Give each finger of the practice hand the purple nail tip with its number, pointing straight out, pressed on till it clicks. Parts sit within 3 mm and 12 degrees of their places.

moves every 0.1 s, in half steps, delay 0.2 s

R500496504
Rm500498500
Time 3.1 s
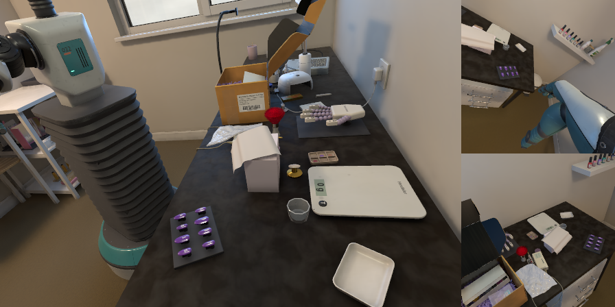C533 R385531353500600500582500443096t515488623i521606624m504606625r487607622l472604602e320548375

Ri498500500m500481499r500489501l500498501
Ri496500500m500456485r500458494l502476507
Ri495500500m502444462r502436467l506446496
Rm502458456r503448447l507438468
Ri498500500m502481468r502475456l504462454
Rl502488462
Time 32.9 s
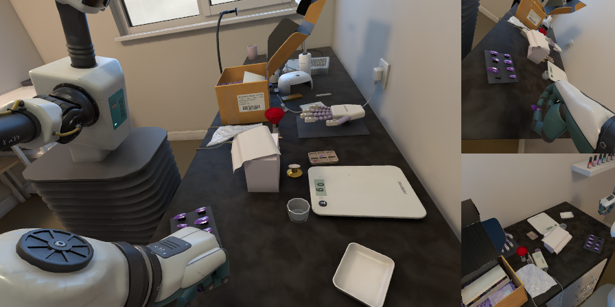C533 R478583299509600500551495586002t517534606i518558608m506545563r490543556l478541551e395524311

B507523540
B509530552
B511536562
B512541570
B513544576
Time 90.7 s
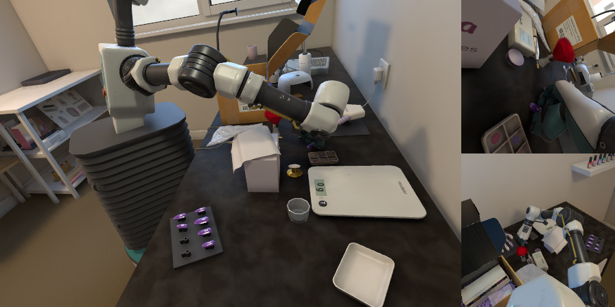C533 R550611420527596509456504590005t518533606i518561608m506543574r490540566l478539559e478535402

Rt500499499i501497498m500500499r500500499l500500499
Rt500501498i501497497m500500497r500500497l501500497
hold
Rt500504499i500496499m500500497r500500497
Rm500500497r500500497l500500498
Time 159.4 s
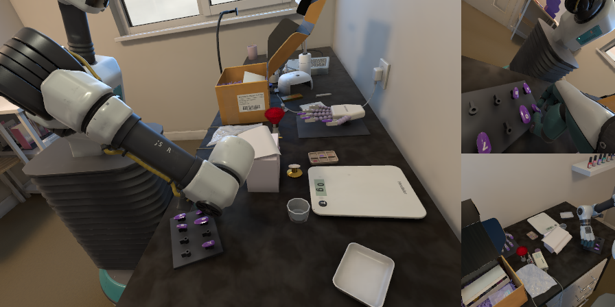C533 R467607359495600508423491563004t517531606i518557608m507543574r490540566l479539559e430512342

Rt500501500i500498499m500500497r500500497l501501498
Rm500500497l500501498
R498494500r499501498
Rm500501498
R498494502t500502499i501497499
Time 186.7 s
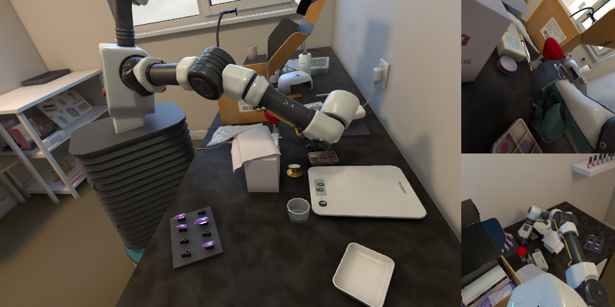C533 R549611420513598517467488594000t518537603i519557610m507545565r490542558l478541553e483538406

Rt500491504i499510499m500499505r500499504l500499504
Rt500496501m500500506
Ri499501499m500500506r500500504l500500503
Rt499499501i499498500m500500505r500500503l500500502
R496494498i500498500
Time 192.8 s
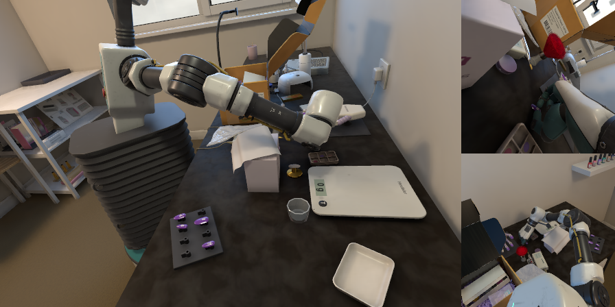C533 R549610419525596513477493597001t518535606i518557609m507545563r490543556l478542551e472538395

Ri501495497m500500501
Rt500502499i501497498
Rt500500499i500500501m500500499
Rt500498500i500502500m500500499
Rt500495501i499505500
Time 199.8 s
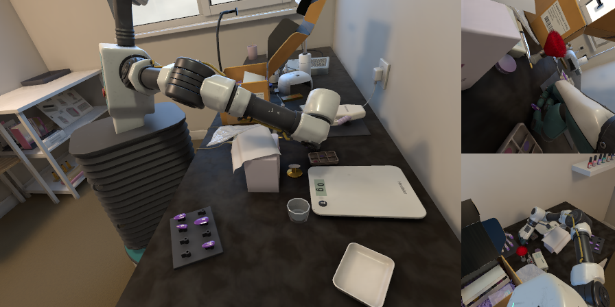C533 R549611419527596509479496598001t517535607i518558608m507544574r490540566l479539560e471539394

Rm500500497r500500497l501501497
R494494501506498499500m500500497r500500497
R494494501514496500500m500500497r500500497l500500498
R496494500516496502500m500500497r500500497l500500498
R496494500510498501500
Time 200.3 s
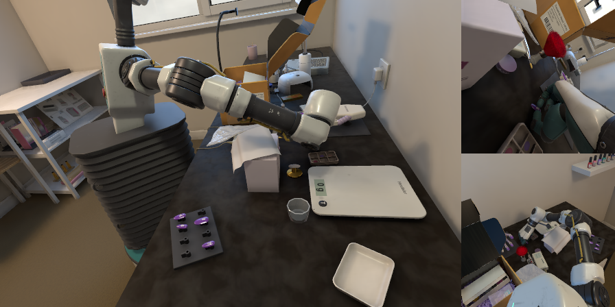C533 R549611419526596512478494597001t518534606i519557608m507544569r490540561l479540555e471539394

Rt500503499m500500497r500501498
Rm500501498l500501499
hold
Rt500502500i501497498
Rt500501500i500499500
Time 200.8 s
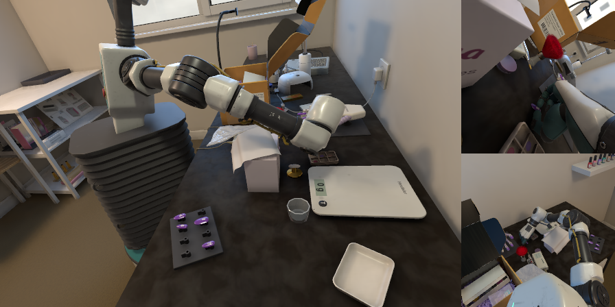C533 R549610419525595518477487597001t518535606i519557608m507544565r490541558l479540553e473539396

Rt500499500i500501500m500499501l500499501
Rt500496501i499503500
Rt500496500i499504499
Rt500498500i499505500m500500502r500500502l500500502
Ri500503500m500500505r500498503
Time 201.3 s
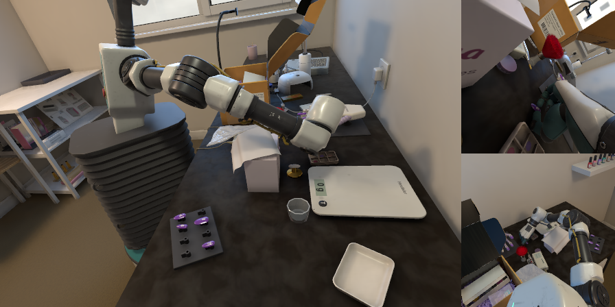C533 R549610419525595518477488597005t518531606i518560608m507544565r490541558l478540553e473539396

Rm500500506r500498503
Rm500500506r500498503l500500502
Rr500500502
Rr500500502
Rt499500500m499500501r500500502l501500502
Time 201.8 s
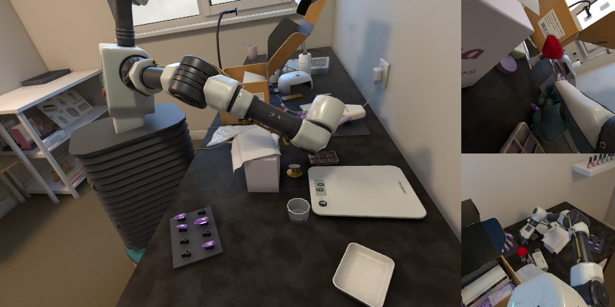C533 R549610419525595518477488597007t518531606i518563608m507543572r490539562l478540556e473539396

Rr500500502
R496494500494500499500m500500501
R496494502488502499500m500500501r500501501l500500502
R494494503486504500500r500501501
R494496503486504500500
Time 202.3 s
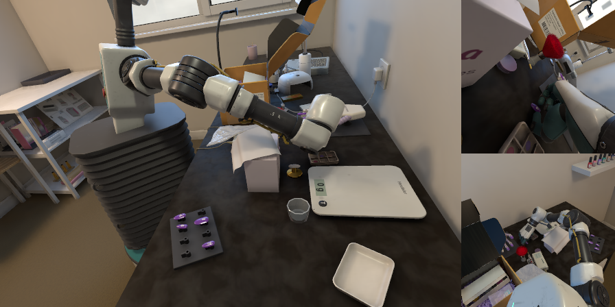C533 R549610419526595515477491597007t517531606i518563608m506543574r490539565l479540558e472538395

R494494501490504499500r500501501l500499500
hold
hold
hold
hold
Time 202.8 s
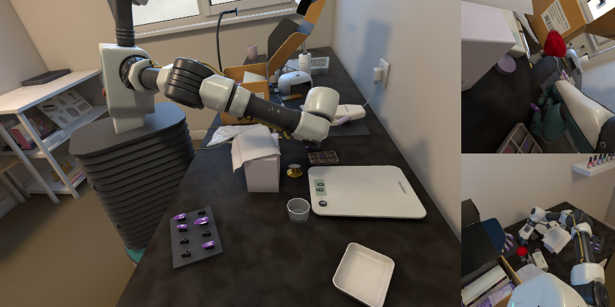C533 R549610418527596507480498598007t517531606i518563608m506543574r491540566l478539559e470539394

hold
hold
hold
R494496501
R492498501500498500500
hold
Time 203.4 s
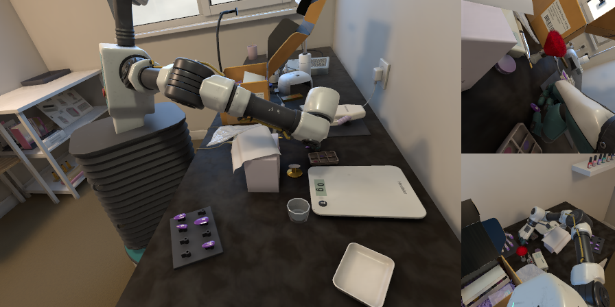C533 R549610418526596507480498598007t517531606i518563608m506543574r491540566l478539559e470539394

hold
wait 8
R494494501
hold
hold
hold
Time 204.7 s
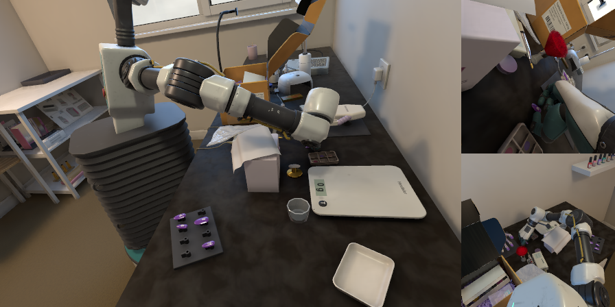C533 R549611418526596508479498598007t517531606i518563608m506543574r491540566l478539559e470539394

Rt500504501i500494500
hold
Rt500504500
Ri501494500
Rt501499499i501497498
Rt501501498i501496497m500500497r500500497l501501498
R496496500
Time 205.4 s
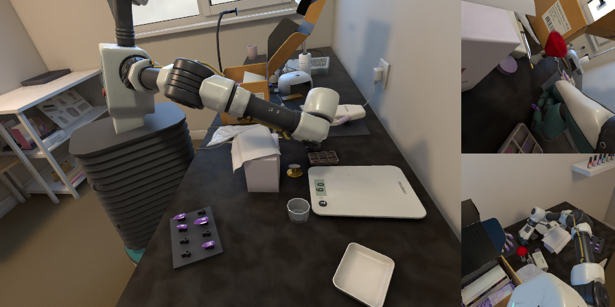C533 R549610418526596508479498598001t517535607i518558609m506543574r491540566l478539559e470539394

Rt500505498i500496498m500500497l501501497
Rt500504499m500500497r499500497
Rm500500497l500500498
Rm500500497r500500497l500500498
hold
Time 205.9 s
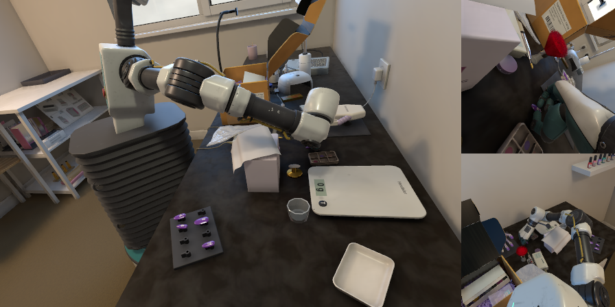C533 R549611418526596508479498598001t518534606i518557608m506543571r490540563l479540556e470539394

Rm500500497r500501497l500501498
Rt500504498i501495497m500500497l500501498
Rt500505498i501494497m500500497r500501498l500501498
R494492503m500501498r500501498l500501498
Rm500501498
R494492501
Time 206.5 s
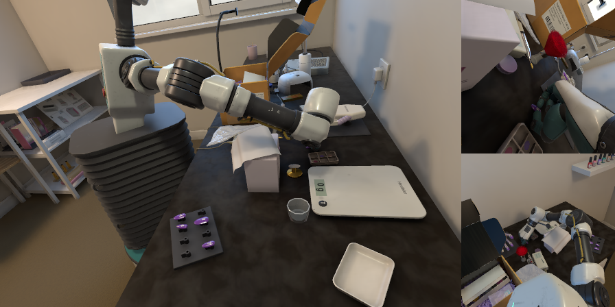C533 R549610418526596508479498598001t518534606i518557608m506544565r490541558l478541552e470539394

Rm500501499r499501499
hold
hold
R496478502
R497460506
R498440516
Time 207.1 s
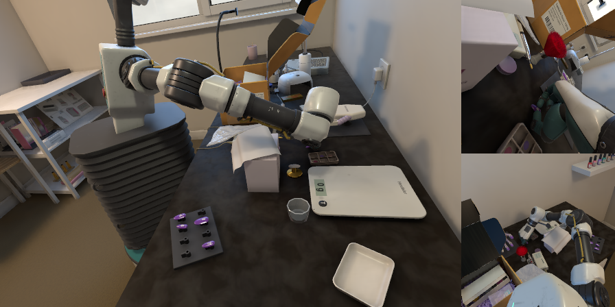C533 R549610418526596508479498598002t518534606i518557609m506545563r490542556l478542551e470539394

R497432530500502502500
R501426550501502506500
R505430568501504512500
R509442585504504516500
R512454595504506520500
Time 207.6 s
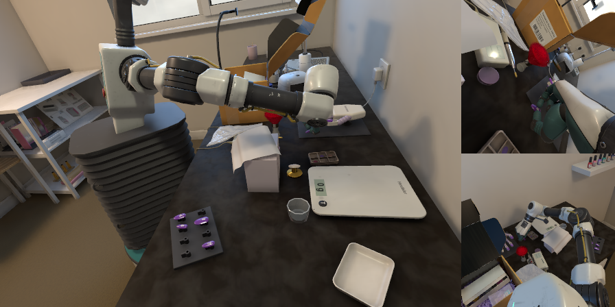C533 R549597424525597508480498598002t518534606i518557609m506545563r490542556l478542551e469535393

R513470597504506520500
R512482595504508520500
R509496583504506518500
R508506570504506516500
R506512552503504512500
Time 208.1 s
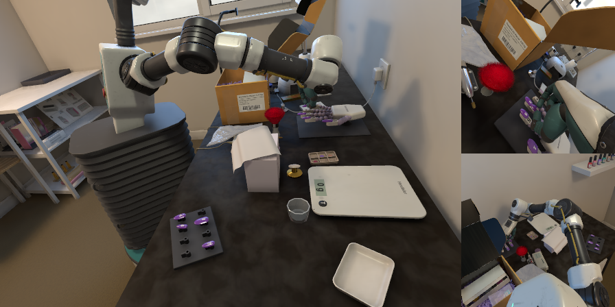C533 R553588449507599509487492599002t518534606i518557609m506545563r490542556l478542551e482520411

R504516538503504510500
R500514522
R497512512502502502500
R496506504
R496504502
